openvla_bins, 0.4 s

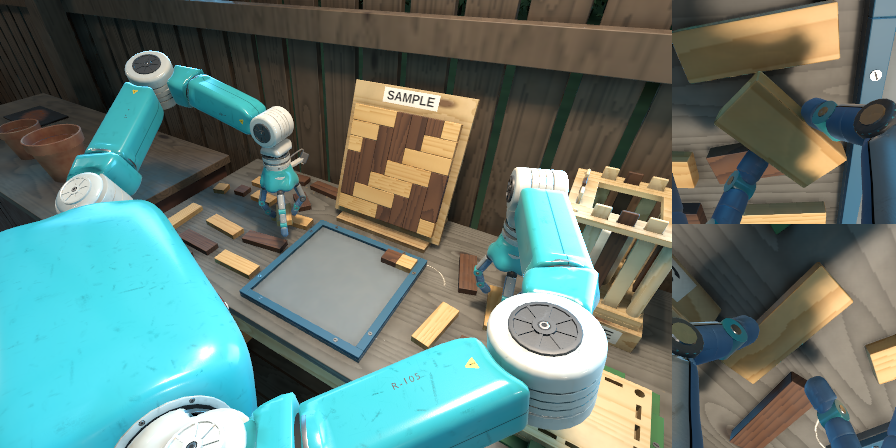R 303 122 693, 4 80 60, -92 -21 34, 43, tips 0 -28 123, 96 0 108, 0 28 123, -96 0 108. L -125 -29 913, 3 80 60, 99 -11 9, 32, tips 0 23 123, 88 0 115, 0 -23 123, -89 0 114. Base. Camera 588, -4 -80 -60

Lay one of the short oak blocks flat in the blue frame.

128 128 128 128 128 128 86 128 128 128 128 128 128 128 128 128 128 128 128 188 154 89 126 88 97 35 128 128 128 128 128 128 128 128 128 128 128 128 128 128 128
